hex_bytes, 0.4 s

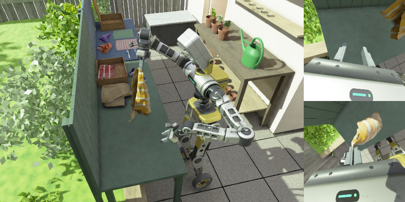R -87 738 1130, -16 94 -30, 22 33 92, 2. L 38 1054 847, -66 71 24, 29 -6 96, 45. Base. Camera 2112, -2 66 75, 100 3 0

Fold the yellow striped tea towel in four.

83C7F181C7E87F863DFFE7DB86A81F80F86F81A971800800800
